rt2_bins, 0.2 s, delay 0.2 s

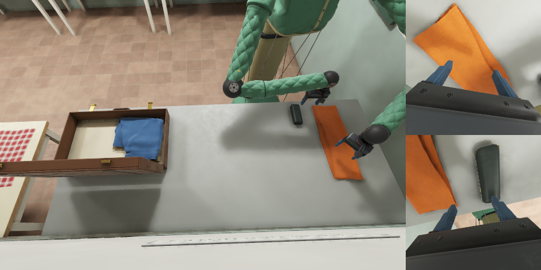R 508 17 904, 0 0 -100, -17 -99 0, 80. L 845 88 895, 0 0 -100, -86 -52 0, 92. Base. Camera 1092 -736 1894, -43 5 -90, 16 99 -2

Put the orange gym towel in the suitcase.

0 131 121 127 128 128 128 57 113 136 124 128 127 104 22 128 128 128
